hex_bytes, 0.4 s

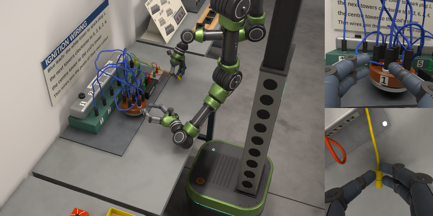R 80 1388 1749, 3 100 3, 73 -4 68, 6, tips 0 -13 145, 12 10 146, -12 11 147. L -71 1324 1413, -87 -16 47, 47 0 88, 28, tips 0 23 146, 12 -22 147, -12 -22 147. Base. Camera 1420, 0 68 73, 100 0 0

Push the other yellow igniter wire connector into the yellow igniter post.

7FC8027F1800800800FFF800800800800800800800800800800800800800800800C86800800800800800800800800800800800800
